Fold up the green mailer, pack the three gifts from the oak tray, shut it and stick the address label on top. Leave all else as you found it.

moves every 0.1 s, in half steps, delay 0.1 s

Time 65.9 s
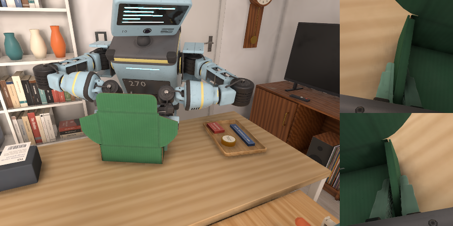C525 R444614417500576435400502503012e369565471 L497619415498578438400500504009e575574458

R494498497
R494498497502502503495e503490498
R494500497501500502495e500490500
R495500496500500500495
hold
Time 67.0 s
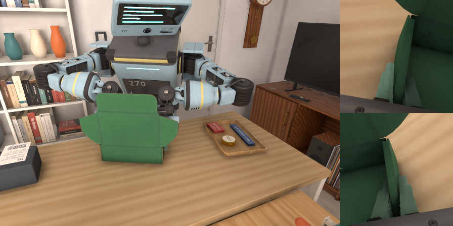C525 R443616417499576435400501503010e369565471 L497619415498578438400500504009e575573458

R495542499
R496542498
R495542496
hold
hold
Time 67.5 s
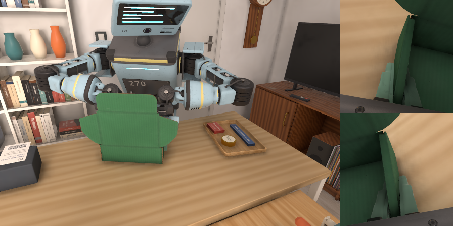C525 R443618417499577437400501504010e370567471 L497619415498578438400500504009e575574458

R495536496
R495522496
R495510496e502500499
R495508496e502498499
hold
R496508493
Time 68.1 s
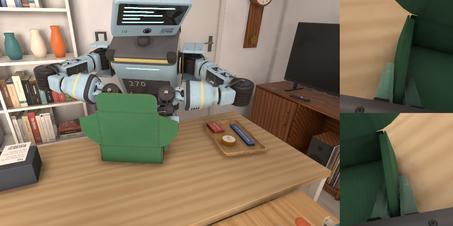C525 R443618417499578437400501504010e370566471 L497619415498578438400500504009e575574458

hold
R496508493497502502490
R496502493
R496498493
R496496493
hold
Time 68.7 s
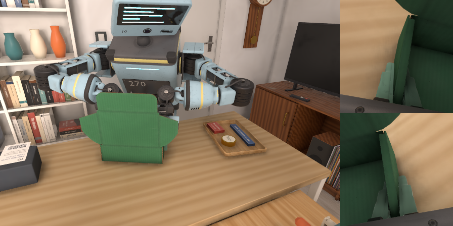C525 R443618417498578437400500503009e370565471 L497618415498578437400500503009e575574458

hold
hold
R497512495496502498505
R497524495
R495534496
R495540496497502499505
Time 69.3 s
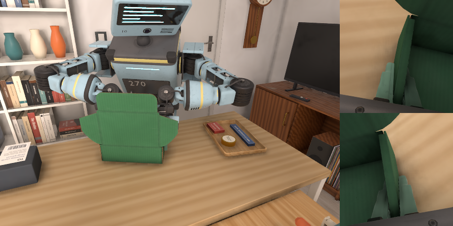C525 R443618417498577437400500504010e370566471 L497619415498578438400500503009e575574458

hold
R495540496
hold
R495536496496500500500
R495524496
